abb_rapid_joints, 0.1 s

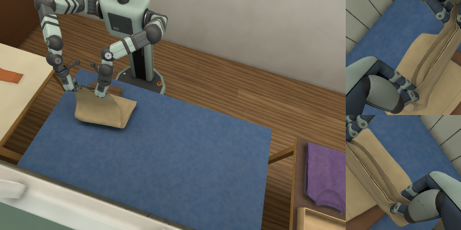R joints 125 17 53 77 49 -33 -35, 564 -87 189, -37 10 -92, 89 30 -33, 0, tips 12 32 104, 18 43 106, 3 43 106, -11 39 102. L joints 125 15 58 79 53 -28 -24, 554 51 196, -36 -14 -92, -92 19 33, 0, tips 15 -26 104, 18 -38 104, 4 -36 104, -10 -38 103. Torso joints 685. Base. Camera 1022 513 1175, -42 -5 -91, -28 96 7
T_ROB_R: MoveAbsJ [124.8,17.5,52.6,76.5,48.6,-32.8,-34.6], vmax, fine, tool0;
T_ROB_R: g_MoveTo 0.0;
T_ROB_R: Set_thumb [12.5,31.5,104.4];
T_ROB_R: Set_index [18.2,43.0,105.8];
T_ROB_R: Set_middle [3.3,42.9,106.3];
T_ROB_R: Set_ring [-10.8,38.6,101.9];
T_ROB_L: MoveAbsJ [124.7,14.8,57.9,78.8,53.3,-27.9,-24.4], vmax, fine, tool0;
T_ROB_L: g_MoveTo 0.0;
T_ROB_L: Set_thumb [14.6,-25.6,103.7];
T_ROB_L: Set_index [17.6,-37.7,104.0];
T_ROB_L: Set_middle [3.7,-36.2,104.2];
T_ROB_L: Set_ring [-10.2,-38.4,102.5];
Set_torso [684.9];
Set_base [0.0,0.0,0.0];

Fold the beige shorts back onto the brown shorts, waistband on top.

T_ROB_R: MoveAbsJ [124.7,17.4,52.5,76.4,48.6,-32.9,-34.7], vmax, fine, tool0;
T_ROB_R: Set_thumb [18.5,70.9,79.6];
T_ROB_R: Set_index [14.2,16.5,89.9];
T_ROB_R: Set_middle [4.1,29.3,97.7];
T_ROB_R: Set_ring [-10.7,38.2,101.7];
T_ROB_L: MoveAbsJ [124.6,14.7,57.8,78.7,53.4,-28.1,-24.4], vmax, fine, tool0;
T_ROB_L: Set_thumb [18.7,-63.1,82.5];
T_ROB_L: Set_index [14.1,-16.3,90.4];
T_ROB_L: Set_middle [4.8,-26.4,97.8];
Set_base [-0.1,0.0,0.0];
